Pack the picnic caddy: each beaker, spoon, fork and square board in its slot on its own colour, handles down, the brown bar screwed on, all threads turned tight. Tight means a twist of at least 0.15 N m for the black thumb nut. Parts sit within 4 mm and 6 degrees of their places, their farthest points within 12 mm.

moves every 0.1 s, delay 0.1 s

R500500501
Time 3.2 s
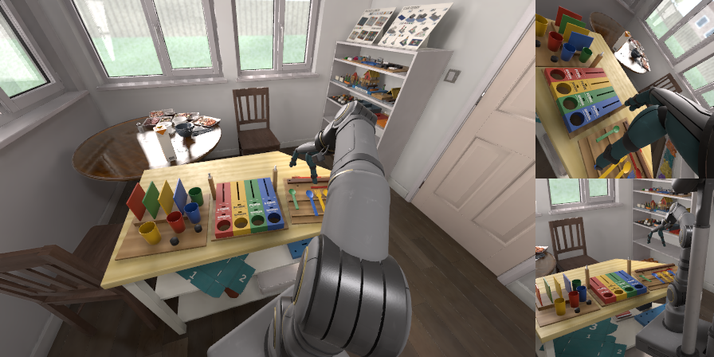C539 R523588359500600500445500584080t513490603i518589604m503590605e515552266 E467539

Rt500506501i500494501m500494500
R499500501t500511501i500489501m500488500
R494502503501498500500t500511501i500488501m500488500
R488504507501495499500t500512500i500489500m500488500
R476508513503491498500t500511500i500489500m500488500
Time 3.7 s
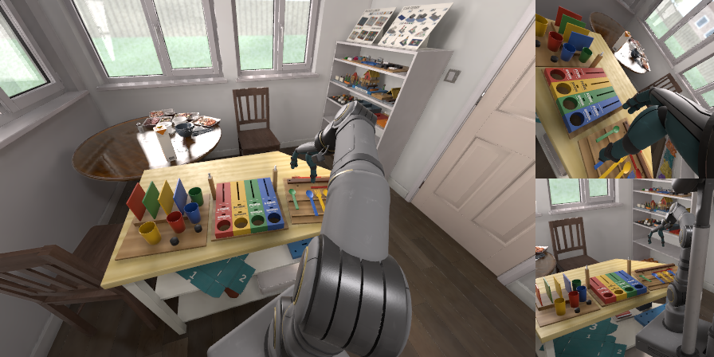C539 R523588359500600500445500583068t513499605i518579606m503580605e515552266 E467539

R464512519505487498500t500512500i500489500m500488500
R453515523506484497500t500513500i500489500m500488500
R448517525507482497500t500511500i500488500m500488500
R445517526508481496500t500510500i500494500m500495500
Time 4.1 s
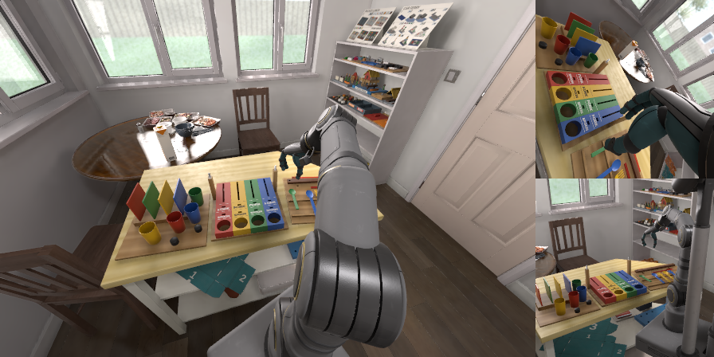C539 R510592366503600506432497574038t513514605i518564606m503564605e515552270 E467539

R443518525509481496500t500503500i500494500m500495500
R442518524509481496500t500503500m500497500
R440518523509482496500t500504499i500495499m500497499
R440518522510482496500t501518495i500487496m500493498
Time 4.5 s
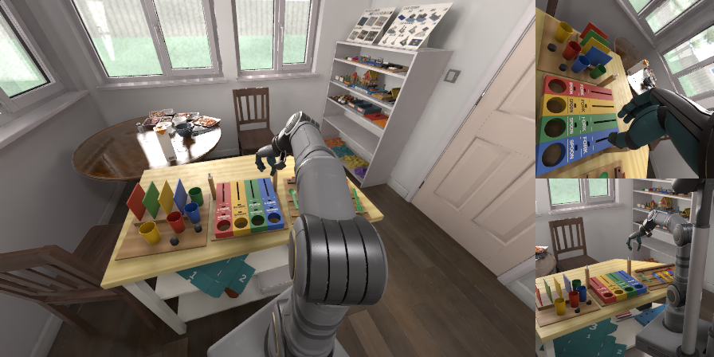C539 R491598374505599516418495556025t513520605i518557606m503558605e513552278 E467539

R439517521510483496500t500504499i500497499m500498499
R440517519511483496500t500498501i500503501m500501501
R440517517511483496500m500503501
R440517516511484496500
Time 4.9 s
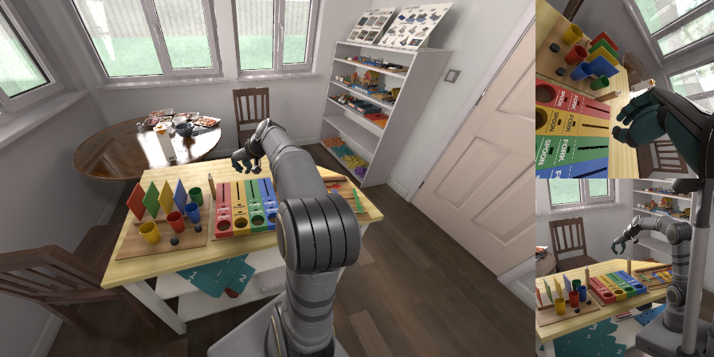C539 R471604382506596529408494538016t513526604i518554605m503556605e510553286 E467539

R440517514511484496500
R440517513512485496500t500499500
R439516512512484496500t500499500
R439516511513485496500
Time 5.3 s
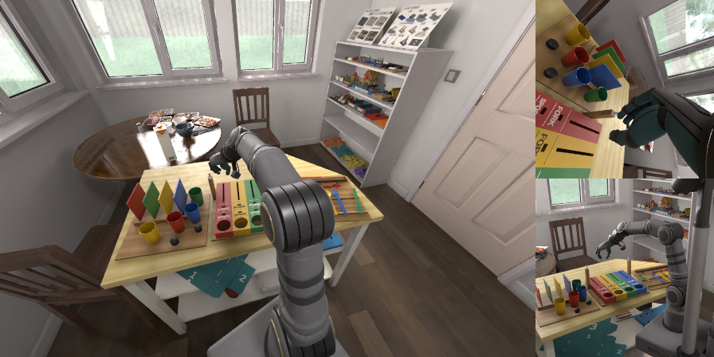C539 R451609387504591542402495519021t513523605i518556606m503557605e504556295 E467539

R437516509513484497500
R437517507514485497500
R437517506514485497500
R437517504514485498500
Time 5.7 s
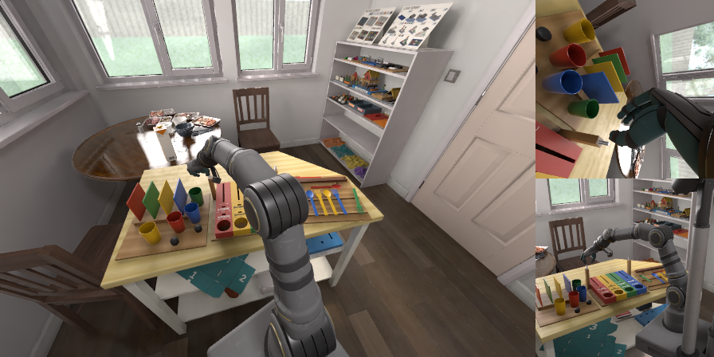C539 R432614390500584554400498503021t513522605i518556606m503557605e499560301 E467539

R439516503514486498500
R447514501513488499500
R459511500511490499500
R473506500507493500500
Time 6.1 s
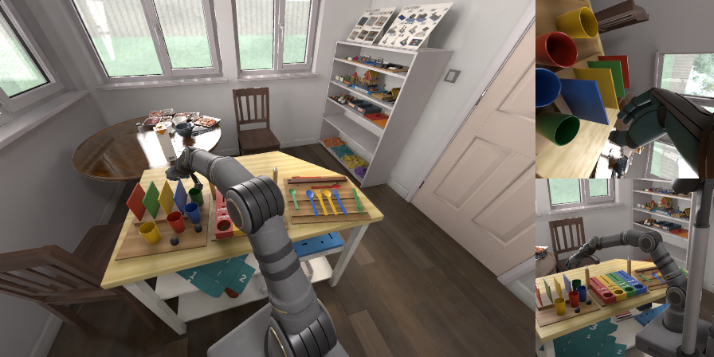C539 R409620392492574567401502485021t513522605i518556606m503557605e489569309 E467539

R486502500
hold
R499500500
hold
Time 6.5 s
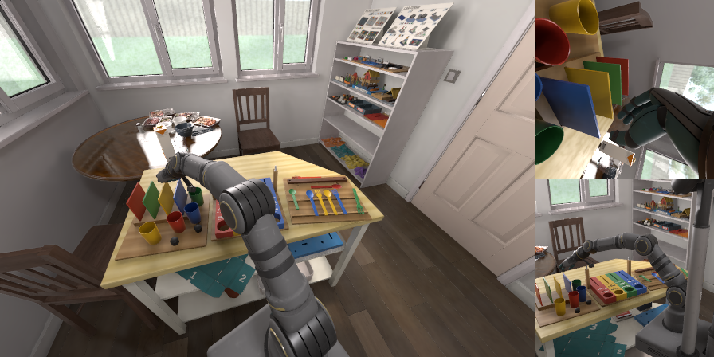C539 R404621392489571570402503481021t513522605i518556606m503557605e487570310 E467539

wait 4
R501499501
hold
hold
hold
R500506501501500499500
R499514501501501499500
